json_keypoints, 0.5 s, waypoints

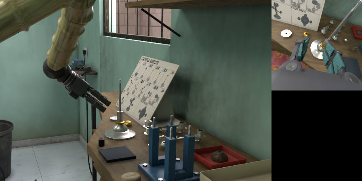R 697 106 944, 76 -10 -64, -13 -99 0, 54. Camera 282 -1122 1259, 41 89 -20, 91 -41 1
{"arm": {"points": [605.7, 117.5, 1020.8, 702.1, 142.3, 944.3, 692.6, 68.9, 944.3]}}

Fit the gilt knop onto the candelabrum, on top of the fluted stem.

{"arm": {"points": [701.9, 150.6, 964.3, 793.1, 192.1, 887.7, 795.7, 114.8, 888.0]}}
